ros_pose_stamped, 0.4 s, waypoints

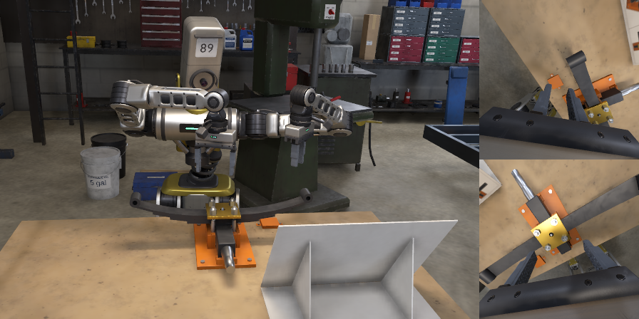R 400 73 247, 1 0 -100, -22 -98 0, 90. L 321 332 252, 0 0 -100, 82 -58 0, 30. Base. Camera 1661 92 720, -94 4 -33, 3 100 3
right_pose: {position: {x: 0.3997, y: 0.0734, z: 0.2475}, orientation: {x: 0.994, y: -0.110, z: 0.003, w: 0.001}}
right_gripper: {position: 0.0902}
left_pose: {position: {x: 0.3208, y: 0.3317, z: 0.2519}, orientation: {x: 0.889, y: 0.459, z: -0.002, w: 0.001}}
left_gripper: {position: 0.0299}
base: {forward: 0.0000, left: 0.0000, turn_left: 0.000}

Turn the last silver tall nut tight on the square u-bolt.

right_pose: {position: {x: 0.3984, y: 0.0703, z: 0.2477}, orientation: {x: 0.994, y: -0.110, z: 0.001, w: 0.003}}
left_pose: {position: {x: 0.3210, y: 0.3318, z: 0.2518}, orientation: {x: 0.889, y: 0.459, z: -0.001, w: 0.000}}
base: {forward: 0.0001, left: 0.0001, turn_left: 0.000}
